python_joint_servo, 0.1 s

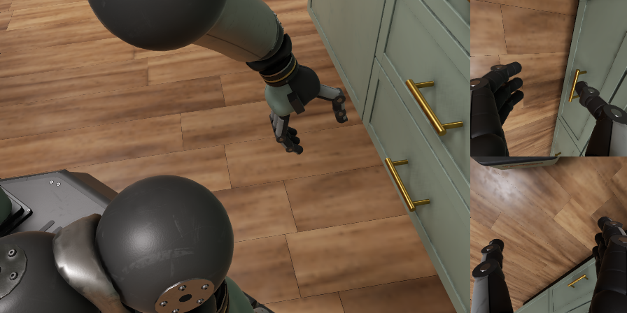R joints 8 -8 -38 82 -20 -94 -31, 403 79 413, 0 0 -100, 0 100 0, 126, tips 0 -75 145, 23 74 147, 0 74 147, -23 74 147. L joints 44 -9 130 88 2 -52 88, 262 537 288, 31 30 -90, 63 64 43, 75, tips 0 48 145, 23 -45 147, 0 -45 147, -23 -45 147. Torso joints 472. Camera 526 5 863, -44 51 -74, 80 60 -7
right.servo_j([0.143, -0.144, -0.669, 1.437, -0.354, -1.642, -0.536])
right.gripper.move(0.126)
right.move_thumb(0.000, -0.075, 0.145)
right.move_index(0.023, 0.074, 0.147)
right.move_middle(0.000, 0.074, 0.147)
right.move_ring(-0.023, 0.074, 0.147)
left.servo_j([0.763, -0.156, 2.271, 1.530, 0.038, -0.905, 1.535])
left.gripper.move(0.075)
left.move_thumb(0.000, 0.048, 0.145)
left.move_index(0.023, -0.045, 0.147)
left.move_middle(0.000, -0.045, 0.147)
left.move_ring(-0.023, -0.045, 0.147)
torso.move(0.472)

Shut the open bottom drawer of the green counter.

finish()
